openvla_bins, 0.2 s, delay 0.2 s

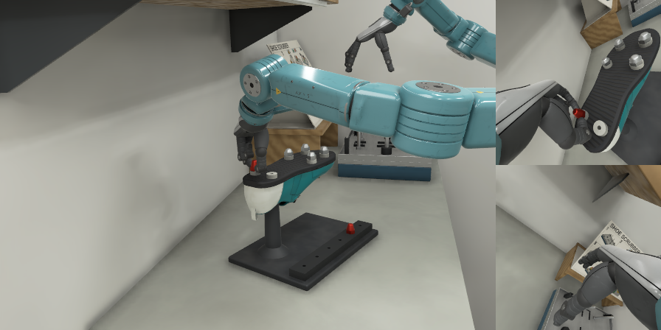R 340 -272 1296, 5 96 28, -88 -9 47, 96, tips 15 -12 123, 21 106 124, 4 106 125. L 11 14 935, 5 96 27, 41 23 -88, 9, tips 18 -29 107, 18 -63 108, 7 -44 63. Base. Camera 470, -5 -96 -28

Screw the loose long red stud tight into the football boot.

128 128 128 128 128 128 255 128 128 128 128 128 128 128 128 128 129 128 127 124 55 107 40 128 128 128 128 128 128 128 128 131 128 128 128
